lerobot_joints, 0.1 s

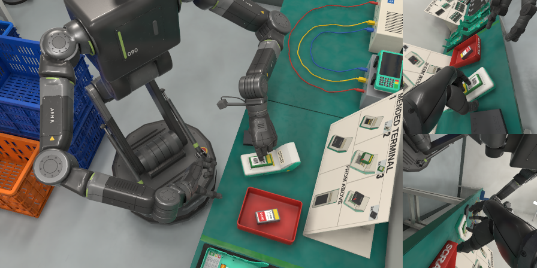R joints 64 37 -76 77 133 -65 -154, 482 -50 73, 37 73 -58, -89 46 1, 90, tips 15 -6 124, 24 100 125, 6 99 125, -10 40 66, -21 39 59. L joints 47 42 -59 112 35 -69 31, 480 133 50, 7 8 -99, -88 47 -3, 28, tips 15 -17 124, 14 -77 125, 6 -43 74, -10 -40 66, -22 -39 59. Torso joints 298. Base. Camera 896 -366 1140, -45 30 -84, 61 79 -4
{"right_j1.pos": 63.6, "right_j2.pos": 36.8, "right_j3.pos": -76.2, "right_j4.pos": 76.8, "right_j5.pos": 132.7, "right_j6.pos": -65.4, "right_j7.pos": -153.6, "right_grip.pos": 94, "right_thumb_x.pos": 15.3, "right_thumb_y.pos": -5.9, "right_thumb_z.pos": 124.1, "right_index_x.pos": 23.8, "right_index_y.pos": 99.6, "right_index_z.pos": 125.2, "right_middle_x.pos": 5.8, "right_middle_y.pos": 99.4, "right_middle_z.pos": 125.1, "right_ring_x.pos": -9.9, "right_ring_y.pos": 40.4, "right_ring_z.pos": 65.8, "right_little_x.pos": -21.3, "right_little_y.pos": 39.3, "right_little_z.pos": 59.4, "left_j1.pos": 47.0, "left_j2.pos": 41.6, "left_j3.pos": -58.8, "left_j4.pos": 111.8, "left_j5.pos": 35.0, "left_j6.pos": -68.6, "left_j7.pos": 30.9, "left_grip.pos": 29, "left_thumb_x.pos": 14.5, "left_thumb_y.pos": -16.6, "left_thumb_z.pos": 123.9, "left_index_x.pos": 14.5, "left_index_y.pos": -76.7, "left_index_z.pos": 125.1, "left_middle_x.pos": 6.4, "left_middle_y.pos": -43.1, "left_middle_z.pos": 74.1, "left_ring_x.pos": -9.7, "left_ring_y.pos": -40.3, "left_ring_z.pos": 66.2, "left_little_x.pos": -21.6, "left_little_y.pos": -38.8, "left_little_z.pos": 59.4, "t1.pos": 298.4, "forward.pos": 0.0, "left.pos": 0.0, "turn_left.pos": 0.0}

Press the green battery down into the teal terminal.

{"right_j1.pos": 63.6, "right_j2.pos": 36.8, "right_j3.pos": -76.2, "right_j4.pos": 76.8, "right_j5.pos": 132.8, "right_j6.pos": -65.4, "right_j7.pos": -153.6, "right_grip.pos": 95, "right_thumb_x.pos": 15.4, "right_thumb_y.pos": -6.0, "right_thumb_z.pos": 124.1, "right_index_x.pos": 23.0, "right_index_y.pos": 100.0, "right_index_z.pos": 125.2, "right_middle_x.pos": 5.7, "right_middle_y.pos": 99.5, "right_middle_z.pos": 125.1, "right_ring_x.pos": -10.0, "right_ring_y.pos": 41.2, "right_ring_z.pos": 65.7, "right_little_x.pos": -21.0, "right_little_y.pos": 39.4, "right_little_z.pos": 59.4, "left_j1.pos": 46.7, "left_j2.pos": 41.4, "left_j3.pos": -59.2, "left_j4.pos": 111.2, "left_j5.pos": 34.9, "left_j6.pos": -68.5, "left_j7.pos": 30.7, "left_grip.pos": 30, "left_thumb_x.pos": 14.6, "left_thumb_y.pos": -16.7, "left_thumb_z.pos": 123.9, "left_index_x.pos": 14.7, "left_index_y.pos": -77.6, "left_index_z.pos": 125.5, "left_middle_x.pos": 6.3, "left_middle_y.pos": -43.1, "left_middle_z.pos": 74.2, "left_ring_x.pos": -9.8, "left_ring_y.pos": -40.4, "left_ring_z.pos": 65.6, "left_little_x.pos": -21.2, "left_little_y.pos": -38.9, "left_little_z.pos": 59.1, "t1.pos": 298.0, "forward.pos": -0.1, "left.pos": 0.1, "turn_left.pos": 0.0}
